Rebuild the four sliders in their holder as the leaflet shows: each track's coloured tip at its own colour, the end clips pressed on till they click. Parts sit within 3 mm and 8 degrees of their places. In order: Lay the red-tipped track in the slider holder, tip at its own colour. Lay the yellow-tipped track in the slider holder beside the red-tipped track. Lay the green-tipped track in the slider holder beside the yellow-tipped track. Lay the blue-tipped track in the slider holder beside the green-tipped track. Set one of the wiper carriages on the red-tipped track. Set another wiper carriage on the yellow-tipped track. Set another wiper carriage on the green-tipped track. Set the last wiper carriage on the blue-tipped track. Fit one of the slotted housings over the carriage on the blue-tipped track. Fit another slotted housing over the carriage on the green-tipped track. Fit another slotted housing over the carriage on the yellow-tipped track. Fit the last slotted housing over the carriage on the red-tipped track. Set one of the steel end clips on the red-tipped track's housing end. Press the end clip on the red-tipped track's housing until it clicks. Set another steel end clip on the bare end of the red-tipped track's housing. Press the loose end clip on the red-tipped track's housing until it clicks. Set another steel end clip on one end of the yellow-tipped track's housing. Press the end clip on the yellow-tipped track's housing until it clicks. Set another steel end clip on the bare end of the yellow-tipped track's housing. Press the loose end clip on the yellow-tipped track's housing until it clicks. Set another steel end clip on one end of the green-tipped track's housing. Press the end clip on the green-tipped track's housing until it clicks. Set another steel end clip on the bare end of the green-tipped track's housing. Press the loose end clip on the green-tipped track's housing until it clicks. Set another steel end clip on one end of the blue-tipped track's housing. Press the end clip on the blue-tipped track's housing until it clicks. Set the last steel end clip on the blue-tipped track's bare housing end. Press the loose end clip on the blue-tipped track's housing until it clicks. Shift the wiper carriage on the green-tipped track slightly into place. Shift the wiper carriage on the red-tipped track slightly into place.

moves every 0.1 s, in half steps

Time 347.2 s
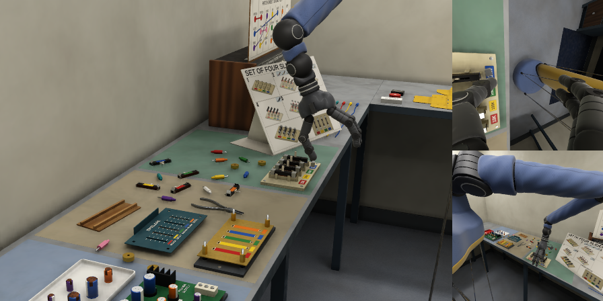C518 R582632658541590485584456469120t500428676i515570678m485570678e612491728

R514512496508500525500
R514514496510500529500
R513516494511500533500
R511516494511500533500
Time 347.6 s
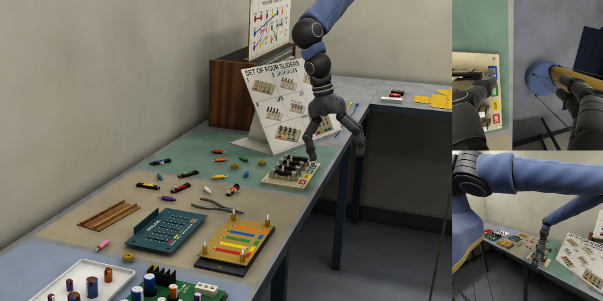C518 R583636657523597492591476467120t500428676i515570678m485570678e619487730

R510516497511500533500
R508516497511500533500
R508514497510500529500e533488507
R506510497507500523500
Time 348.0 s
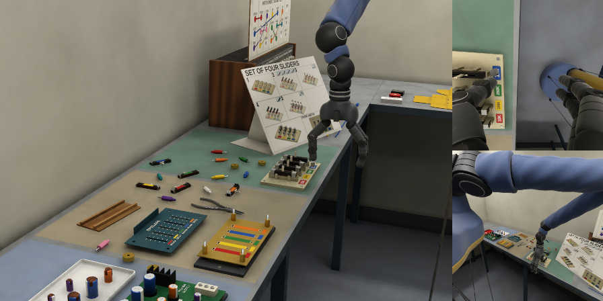C518 R584640657501600500594499466120t500428676i515570678m485570678e625484731

R504504497504502514500
R504500499
hold
hold
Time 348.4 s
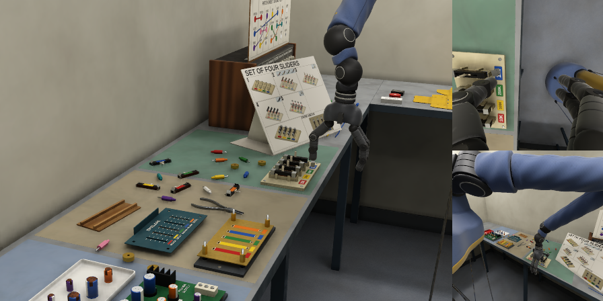C518 R584640657495600502594505465120t500428676i515570678m485570678e626484732

hold
hold
hold
R503498508
R504498516
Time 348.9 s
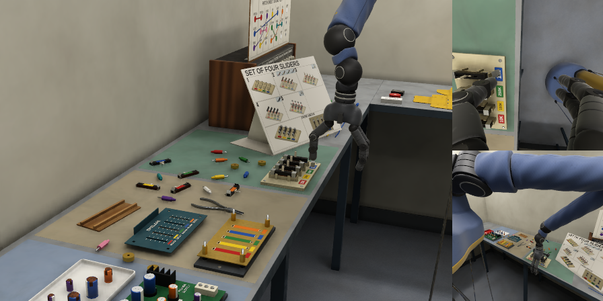C518 R584641659495600502594505465120t500428676i515570678m485570678e627484732

R505500521
R505502520
R504504514
R503504508
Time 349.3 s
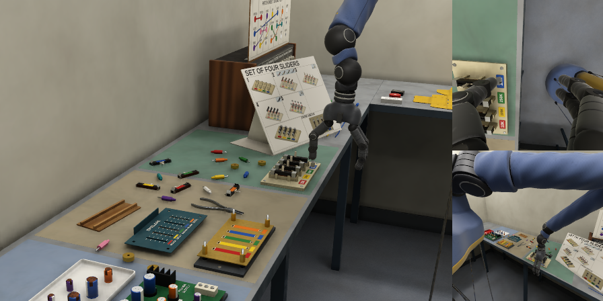C518 R585642662495600502594505465120t500428676i515570678m485570678e630482732

R502504502
R502502500
R502500498
R502502498
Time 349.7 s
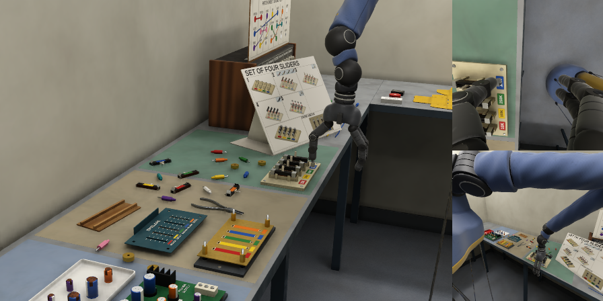C518 R585642663495600502594505465120t500428676i515570678m485570678e630482732

Rt500500501
hold
R502502500t500501501
hold
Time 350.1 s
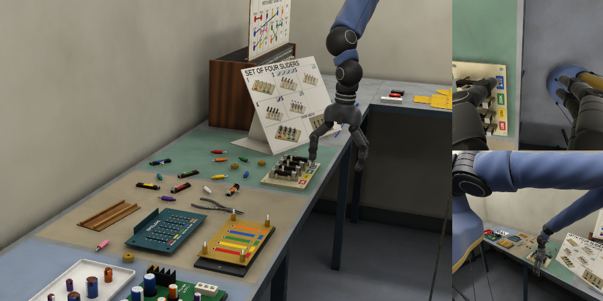C518 R585642663494600502593506465120t500427677i515570678m485570678e630482732

hold
R500500498
R500496500
R502496500
R506498501t500501500
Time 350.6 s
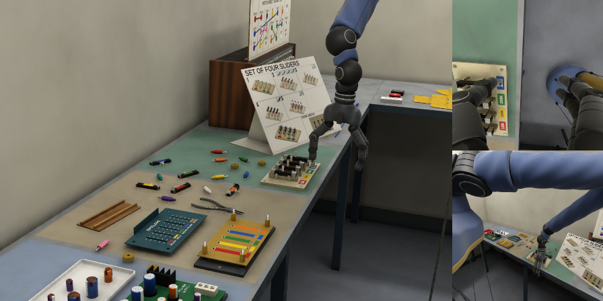C518 R585642663495600502594506465119t500428677i515570678m485570678e630482732

hold
R504498499t500500499
R502500498
R502502498t500499500
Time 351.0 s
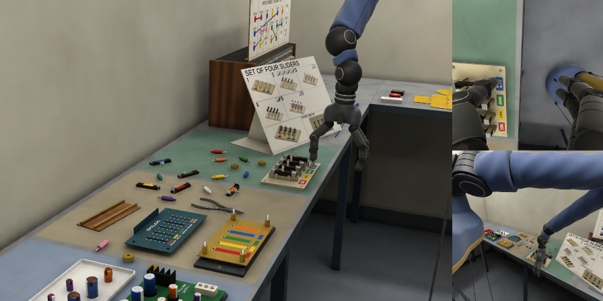C518 R585642663495600502594505465119t500429677i515570678m485570678e630482732

hold
hold
hold
hold
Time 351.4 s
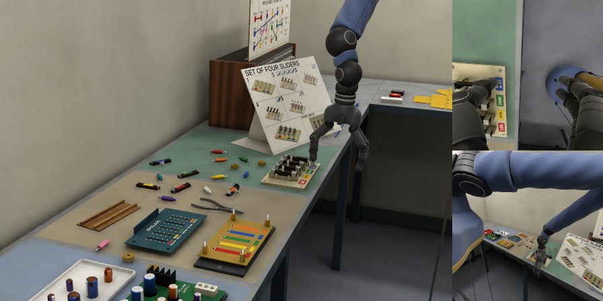C518 R585643663495600502594505465120t500428677i515570678m485570678e630482732

hold
R502500498
hold
R502500500
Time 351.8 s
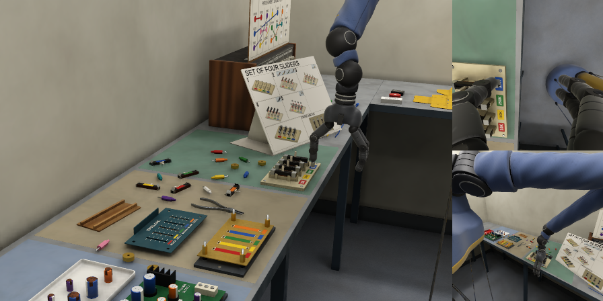C518 R585643663495600502594506465120t500428677i515570678m485570678e630482732

R502500502
R503500504
hold
R502500502
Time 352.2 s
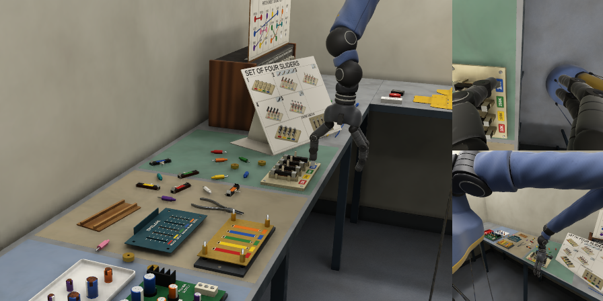C518 R586643664495600502594506465120t500428677i515570678m485570678e630482732

R503500504
R503500504
R502500502
R502500502
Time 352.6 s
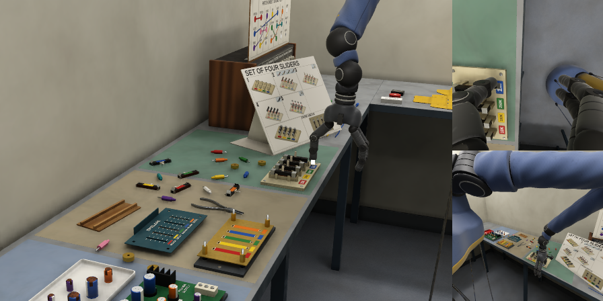C518 R586643665495600502594506465120t500428677i515570678m485570678e631481732

R503500504
R503500504
R502500502
R502500502
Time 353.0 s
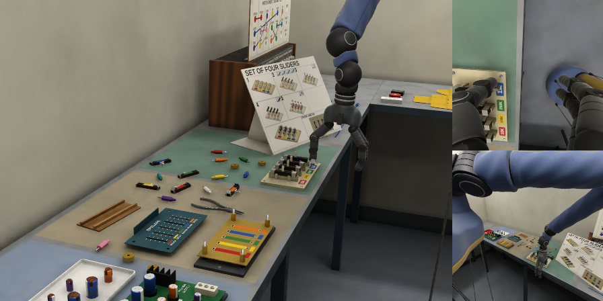C518 R586644666495600502593505465120t500428677i515570678m485570678e631481732

R502500502
R503500504
R503500504
R503500504
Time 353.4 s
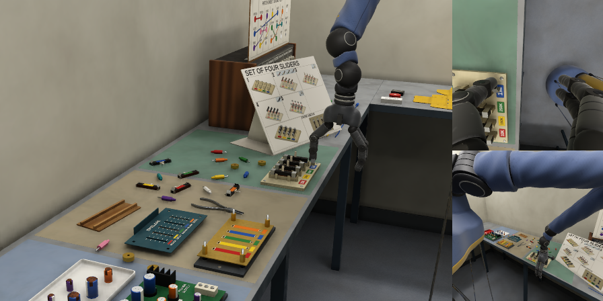C518 R586644667495600502594505465120t500428677i515570678m485570678e632481732

R503498504
R503498506
R503498508
R503496510
